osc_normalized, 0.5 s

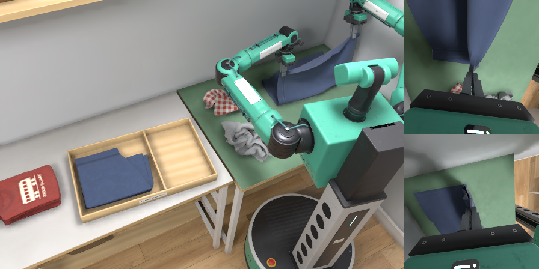R 668 -392 1063, -27 -8 -96, -95 -13 28, 3. L 586 8 957, -14 -4 -99, -99 -10 14, 3. Base. Camera -687 787 2166, 62 -18 -76, -25 -97 3

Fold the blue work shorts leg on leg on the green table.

[0.255, 0.024, -0.261, 0.033, -0.140, -0.003, 0.90, 0.159, 0.007, -0.145, 0.002, -0.050, -0.001, 0.96, 0.000, 0.000, 0.000]
